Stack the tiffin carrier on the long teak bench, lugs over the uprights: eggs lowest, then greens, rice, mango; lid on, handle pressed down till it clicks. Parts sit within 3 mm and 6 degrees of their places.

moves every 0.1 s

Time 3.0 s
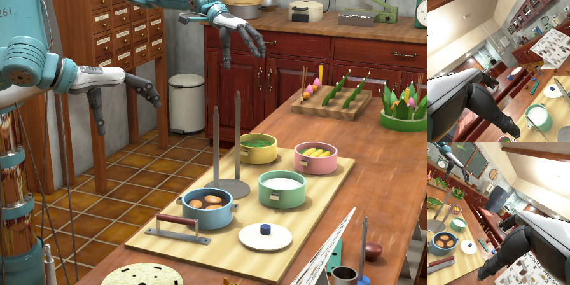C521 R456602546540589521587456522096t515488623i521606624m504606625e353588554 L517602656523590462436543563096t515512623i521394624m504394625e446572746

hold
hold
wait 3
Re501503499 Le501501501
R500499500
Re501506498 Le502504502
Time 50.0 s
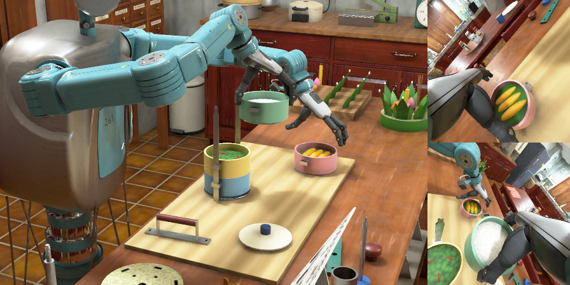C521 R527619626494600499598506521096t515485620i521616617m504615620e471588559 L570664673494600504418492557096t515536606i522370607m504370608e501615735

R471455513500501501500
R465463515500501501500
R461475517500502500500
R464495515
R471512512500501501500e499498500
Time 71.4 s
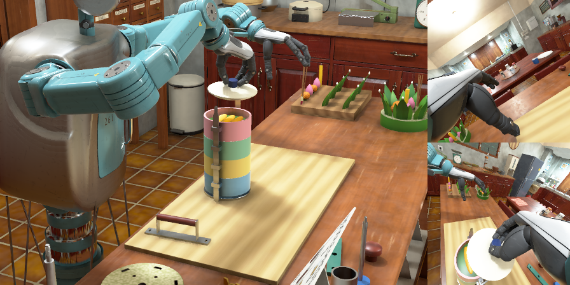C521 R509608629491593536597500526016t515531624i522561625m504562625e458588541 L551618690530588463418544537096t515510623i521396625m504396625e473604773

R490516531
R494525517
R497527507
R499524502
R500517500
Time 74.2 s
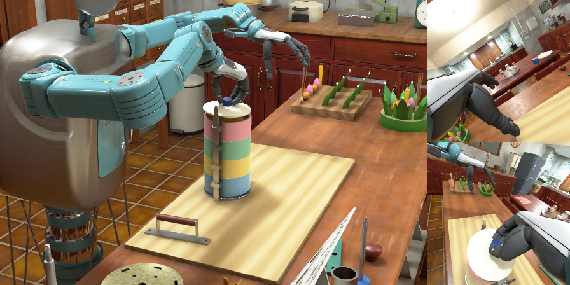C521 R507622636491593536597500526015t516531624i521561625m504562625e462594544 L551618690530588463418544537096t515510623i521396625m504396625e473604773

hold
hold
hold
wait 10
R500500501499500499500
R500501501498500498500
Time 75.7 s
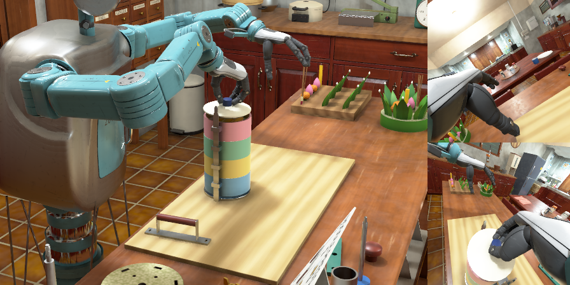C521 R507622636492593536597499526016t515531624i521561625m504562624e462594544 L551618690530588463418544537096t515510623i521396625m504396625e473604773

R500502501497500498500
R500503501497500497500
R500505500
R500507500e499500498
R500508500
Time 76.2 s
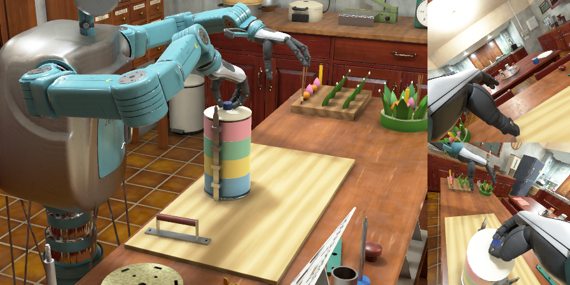C521 R507625636495594533597497526016t515531624i521561625m504562624e462593545 L551618690530588463418544537096t515510623i521396625m504396625e473605773

R500506500
hold
hold
hold
hold
R500501500
hold
hold
hold
hold
hold
hold
hold
hold
hold
hold
hold
hold
Rt499515496i499493498
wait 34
R500501500t499509497i500496498m501495498
R500500500t500501500i500499500m500499500
Rt500499500i500501500m500501500
Rt500499500i500501500m500501500
R500500500t500498500i500502500m500502500
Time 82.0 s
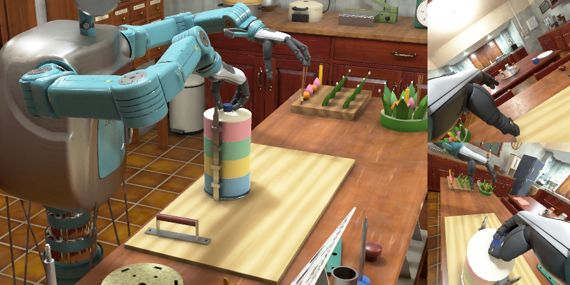C521 R507626636494594533597497526020t515529624i521563625m504564625e462594545 L551618690530588463418544537096t515510623i521396625m504396625e473605773

R500499500t500498500i500503500m500503500
R500494500t500492500i500508500m500508500
R500488499t500498500i500503500m500503500
R497477493500498500500t500494500i500507500m500507500
R494470483500495500500m500504500
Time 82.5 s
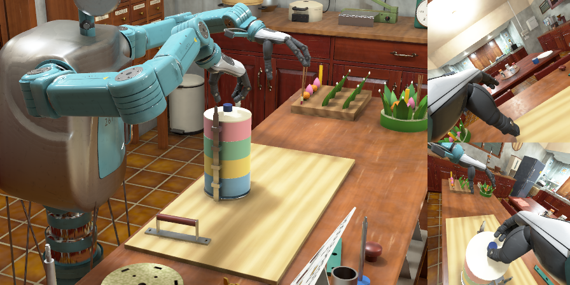C521 R507621635494594533596497527030t515524624i521569625m504570625e461591544 L551618690530588463418544537096t515510623i521396625m504396625e473605773

R490474468500490500500
R485484456500485501500
R483491450500483501500
R483496450500482501500e465513471
R483506451500482501500
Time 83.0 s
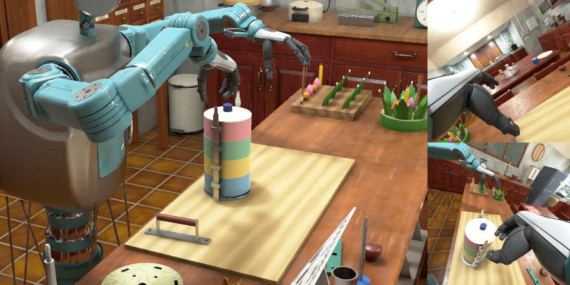C521 R498612610485594529584497553037t515521624i521573625m504573625e446595530 L551618690530588463418544537096t515510623i521396625m504396625e473605773

R484517453500482501500
R486529458499481501500
R488537462499482502500
R489541466499483502500
R489543469499483501500
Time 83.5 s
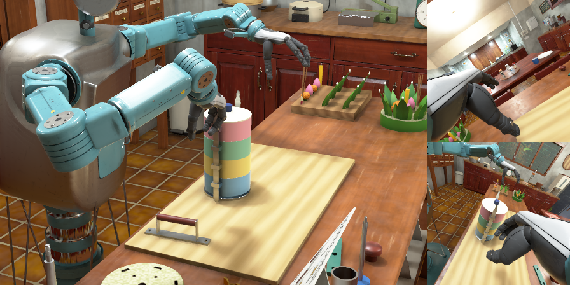C521 R491627590475594523565499576037t515521624i521573625m504573625e432606522 L551618690530588463418544537096t515510623i521396625m504396625e473605773

R489544470499483500500
R490544470499484500500e489511497
R489544471499485501500e491509498
R489543474499486501500
R489538482499490500500
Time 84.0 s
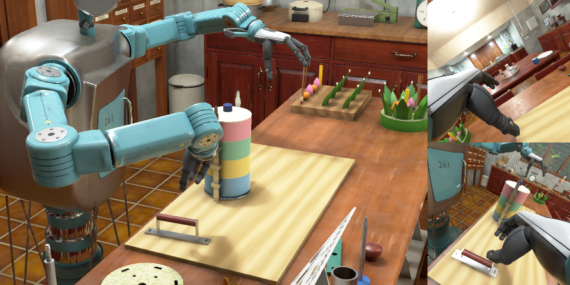C521 R484653574468594514539500592037t515521624i521573625m504573625e426613521 L551618690530588463418544537096t515510623i521396625m504396625e473605773

R491531491499494500500
R493522498
R496514500500499500500
R498507501
R499503501
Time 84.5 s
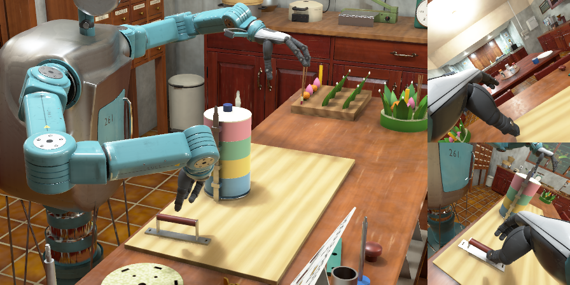C521 R481662572468594512535500594037t515521624i521573625m504573625e424616520 L551618690530588463418544537096t515510623i521396625m504396625e473605773

R499502500
hold
R500500500
hold
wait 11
R498505501
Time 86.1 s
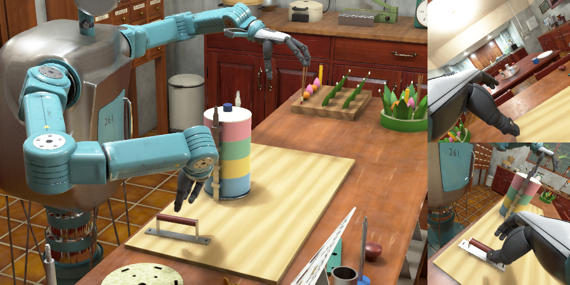C521 R481662573468594512535500593037t515521624i521573625m504573625e423616520 L551618690530588463418544537096t515510623i521396625m504396625e473605773

R496511501t500504500i500498500m500498500
R494518502t500506500i500495500m500496500
R493521503t500506500m500496500
R493519503t500505500i500495500m500496500
R495514502t500505500i500495500m500496500
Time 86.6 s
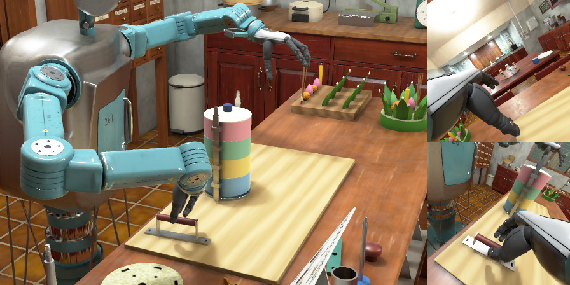C521 R477672574468594512535500594026t515527625i521568625m504569625e421619520 L551618690530588463418544537096t515510623i521396625m504396625e473605773

R498507501t500504500i500495500m500496500
R499502500t500504500i500495500m500496500
Rt500504500i500495500m500496500
R500500500t500504500i500495500m500496500
Rt500505500i500495500m500496500
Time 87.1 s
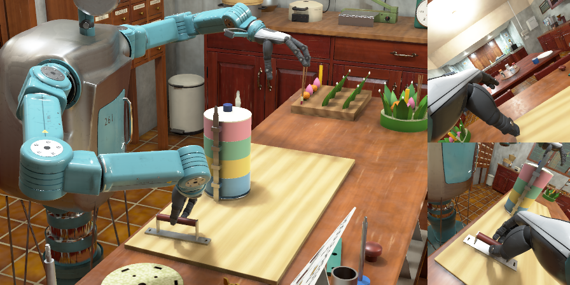C521 R477673574468594512535500594014t515533625i521561626m504563625e421619520 L551618690530588463418544537096t515510623i521396625m504396625e473605773

Rt500505500i500499500m500496500
Rt500500499m500495500
Rt500506498i500495498m501499499
Rt501513496i500490497m501497498
Rt502519494i500488496m501496498
Rm500495498
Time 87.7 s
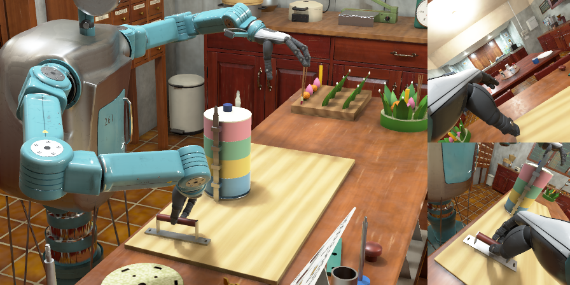C521 R477673574468594512535500594010t516535624i522559625m505561625e421619520 L551618690530588463418544537096t515510623i521396625m504396625e473605773

Rt501517494i499488496
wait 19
R500494500
R500487500
R501475501
R502465503500502500500
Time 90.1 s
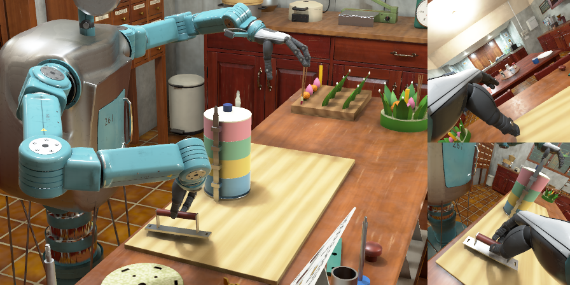C521 R477667574468594512536500593009t515535624i521558625m504561625e421617520 L551618690530588463418544537096t515510623i521396625m504396625e473605773

R504458509499509500500e498484497
R507456515500515500500
R509458519500518500500
R509462520500519500500
R509465520501519500500t503517494i499489496m500494497
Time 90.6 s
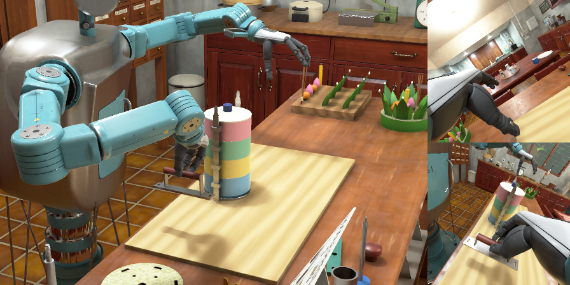C521 R481645582472594519558501581009t515535624i521558625m504561625e420610519 L551618690530588463418544537096t515510623i521396625m504396625e473605773

R509467520501519500500
R509467520500519500500
R509467520500519500500
R509467520501519500500
R509467520501520500500e515483505
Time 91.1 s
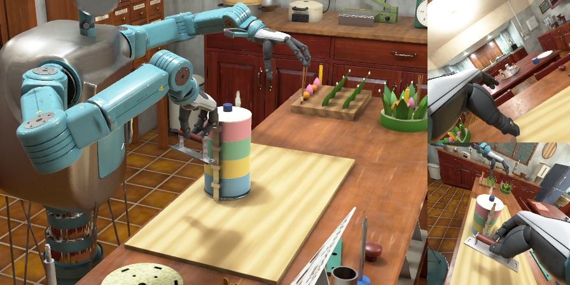C521 R486627593481594528583500556009t516535624i521558625m504560625e425605520 L551618690530588463418544537096t515510623i521396625m504396625e473605773

R509467520500520500500e517480506
R509468521500519500500
R509469521501519500500
R509470521501519501500
R510472523500519500500
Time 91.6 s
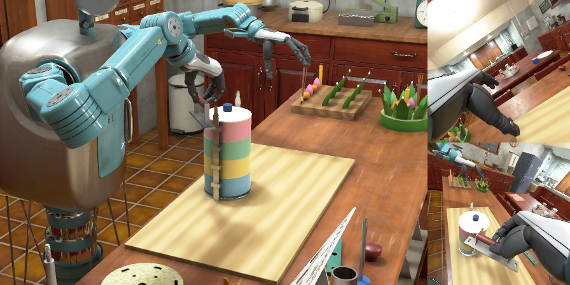C521 R492610604492594533597501523009t516535624i521558625m504560625e437594525 L551618690530588463418544537096t515510623i521396625m504396625e473604773

R511476525500519500500
R512481527500520500500
R512485528500520500500
R513490531500519500500e527472534
R515495534500519500500e527473539
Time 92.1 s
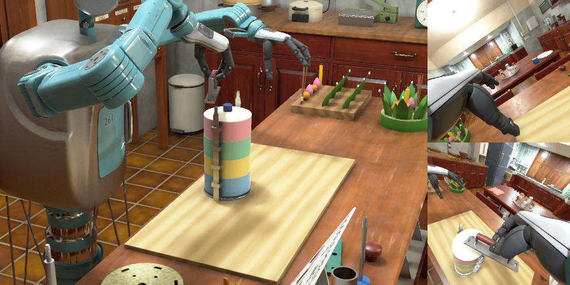C521 R499600619504594533599501487009t516535624i521558625m504560625e452579540 L551618690530588463418544537096t515510623i521396625m504396625e473605773

R516499535500519500500e526476542
R515502534500518500500
R511508527500514499500
R508512519500510499500
R504512509
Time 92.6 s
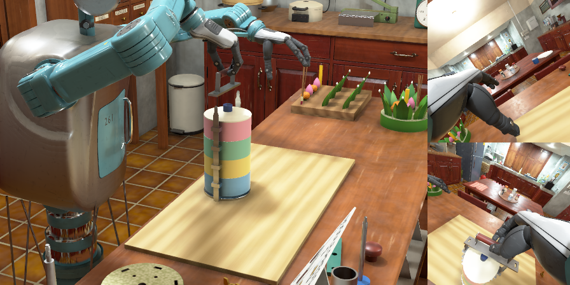C521 R507603635513594531591500459009t516535624i521558625m504560625e464571559 L551618690530588463418544537096t515510623i521396625m504396625e473605773

R501511502500502500500
R500508500
R500504500
R500501500
hold
hold
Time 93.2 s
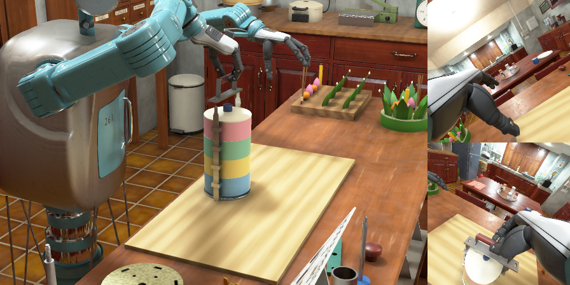C521 R507607635514594530591500458009t516535624i521558625m504560625e465573560 L551618690530588463418544537096t515510623i521396625m504396625e473605773

hold
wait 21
R500501500502499499500
R500502500504499497500
R500503499504499496500
R499505500503500497500
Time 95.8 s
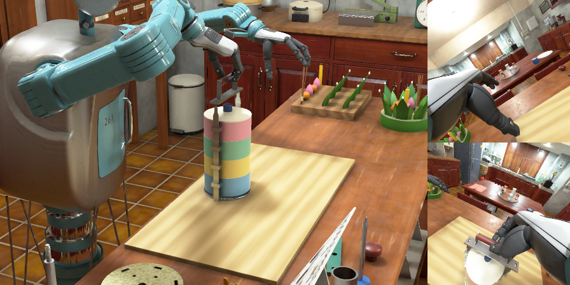C521 R507607635516593534591499459009t516535624i521558625m504560625e464574557 L551618690530588463418544537096t515510623i521396625m504396625e473605773

R500507500502500499500
R500509500
R500509500
R500508500
R500505500
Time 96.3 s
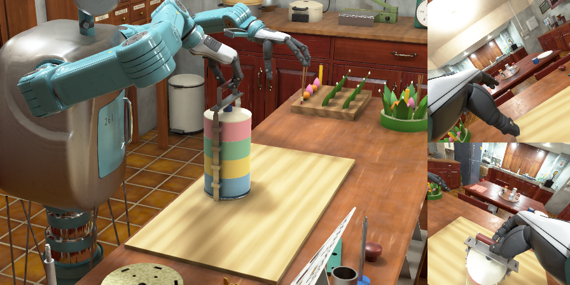C521 R507612635518592536591499459009t516535624i521558625m504560625e465577556 L551618690530588463418544537096t515510623i521396625m504396625e473605773

hold
hold
hold
hold
hold
hold
Rt501517494m501495498
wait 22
Rt501512496i500492497m500497499
Rt500504499i500498499m500499500
Rt500499500i500501500m500501500
Rt500499500i500501500m500501500
Rt500498500i500502500m500502500
Rt500498500i500502500m500503500
Rt500496500i500504500m500504500
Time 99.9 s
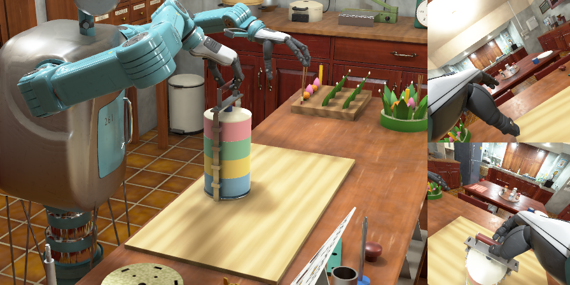C521 R507612635518592536591499459014t515533625i521561626m504563625e465577556 L551618690530588463418544537096t515510623i521396625m504396625e473605773

Rm500502500
Ri500503500
Rm500499500
R500499500
R500496499498500501500
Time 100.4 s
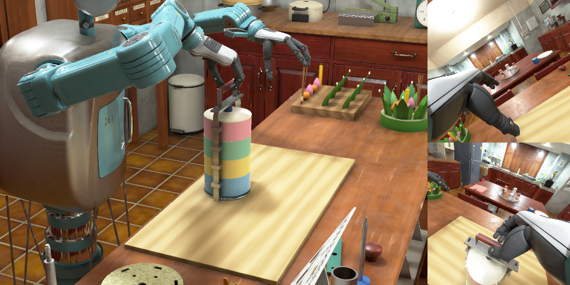C521 R507612635518592536591499459021t515529625i521565626m504565625e465577556 L551618690530588463418544537096t515510623i521396625m504396625e473605773

R499493498497501502500t500505500i500496500m500497500
R498491499497501503500t500506500i500494500m500495500
R499491499497501503500t500506500i500494500e497489504
Rt500506500i500494500m500495500
Rt500505500i500494500m500495500
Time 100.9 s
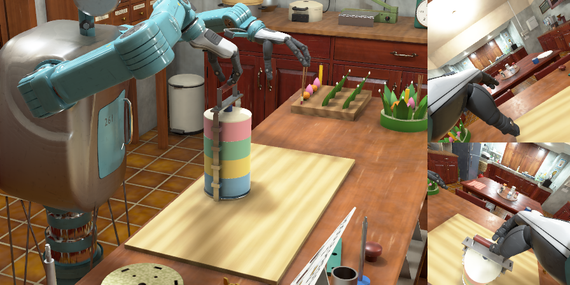C521 R506608634514594531591500458009t516535625i521559626m505559625e464573558 L551618690530588463418544537096t515510623i521396625m504396625e473605773

Rt500505500i500494500m500495500
Rt500506499i500493499m500495500
Rm500495500
Ri500497499m500499500
R499504500t500507497i499496498m500499498
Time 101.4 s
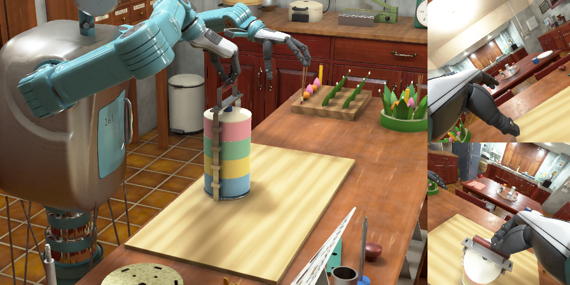C521 R507608634515594531591500458000t515541624i521552625m504554626e464573558 L551618690530588463418544537096t515510623i521396625m504396625e473605773

R499507500t500504499i499498499m500500499
R499510500
R499512500
R498515500i500497499
R498516501
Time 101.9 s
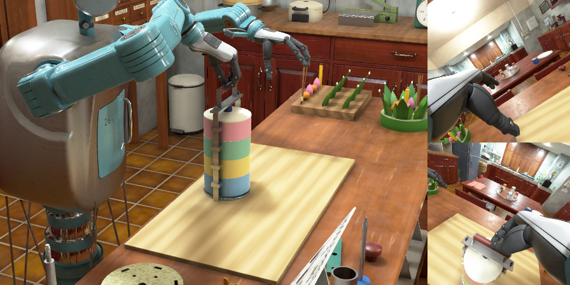C521 R506610634516594532591499458000t516541625i521552625m505557626e465574558 L551618690530588463418544537096t515510623i521396625m504396625e473605773

Rt500506498i500495499m500496499
hold
hold
hold
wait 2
R500506501
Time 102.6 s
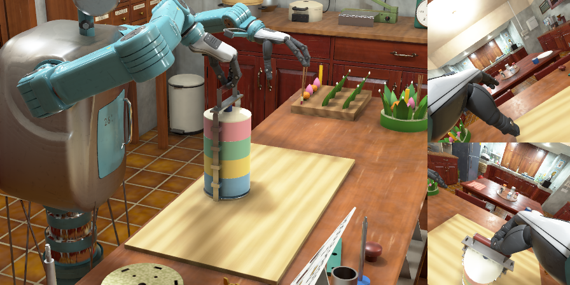C521 R506611634516594532591499458000t516541624i521552626m505557626e465575558 L551618690530588463418544537096t515510623i521396625m504396625e473605773

R500500501t500505498i500497498m500497499
R500490501t500502500i500499500m500499500
R500480498499500500500t500499500i500501500m500501500
R502476487498498498500t501496500i500503500m500503500
R506480474497495496500t500491500i500511501m500509500
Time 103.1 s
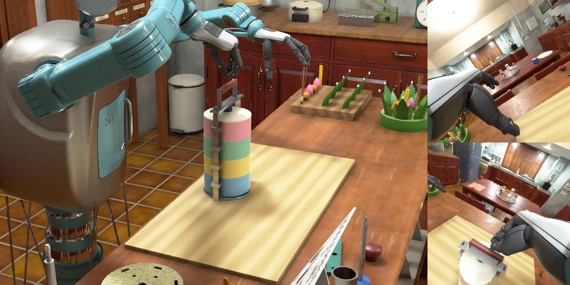C521 R507603631515594529591498460001t515539625i521551626m505558626e463572557 L551618691531588463418544537096t515510623i521396625m504396625e473605773

R510488461495493494500t500487500i501516500m500513500
R512494454494491492500t500484500i500519500m500516500e476512461
R512498452494491491500t500482500i500519498m500517500e473516460
R512499451495491491500t500481500i499520499m500518500e471519463
R512499451495491491500t500481500i500520499m500518500e468520465
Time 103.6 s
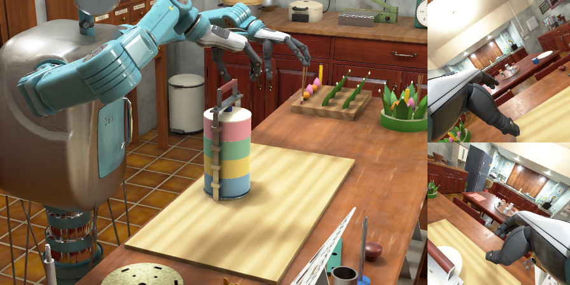C521 R514600606525594523595480476051t515515625i521579626m504583626e450579538 L551618690530588463418544537096t515510623i521396625m504396625e473605773

R511499452495492492500t500481500i500519500m500518500
R510498456496493492500t500481500i500518500m500518500
R509498462497494493500t500483499i500513500m500516499
R507499472497495494500i500509499m500509500
R505500483m500502500
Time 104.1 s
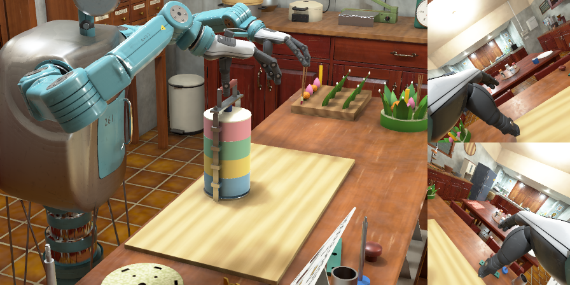C521 R518599586534592520594467489096t515491624i521603625m504606626e435588526 L551618690530588463418544537096t515510623i521396625m504396625e473605773

R502500492499499499500m500499500
hold
Ri500501500
hold
hold
